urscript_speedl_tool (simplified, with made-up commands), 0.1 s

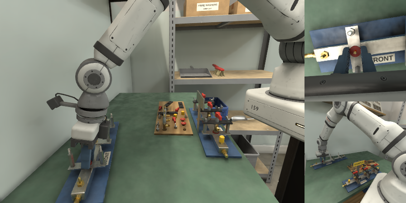R -177 270 348, -21 98 -1, -5 0 100, 21. Base. Camera 320, -1 31 95, 100 3 0

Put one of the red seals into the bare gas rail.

speedl(in_tool([-0.004, 0.008, 0.007, 0.00, 0.00, 0.00]), a=5)
rq_move(172)
set_base([0.000, 0.000, 0.00])
